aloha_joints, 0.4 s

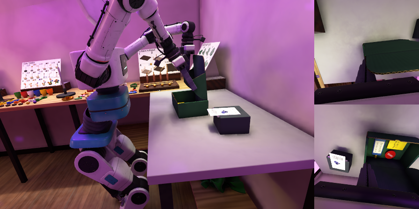R joints 142 25 -128 119 -83 57 88, 472 -113 971, 47 -2 -88, 5 100 0, 2. L joints 120 18 -109 76 123 -92 54, 491 92 1001, -7 0 -100, 2 -100 0, 2. Torso joints 280. Base. Camera 260 -883 1170, 3 95 -32, 99 -7 -10
[2.099, 0.318, -1.899, 1.319, 2.148, -1.606, 0.934, 0.02, 2.481, 0.432, -2.235, 2.085, -1.440, 1.002, 1.528, 0.02, 0.280, 0.000, 0.000, 0.000]

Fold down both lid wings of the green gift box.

[2.217, 0.450, -1.979, 1.796, 1.846, -1.257, 1.314, 0.00, 2.353, 0.333, -2.271, 2.323, -2.120, 1.157, 2.226, 0.00, 0.280, 0.000, 0.000, 0.000]
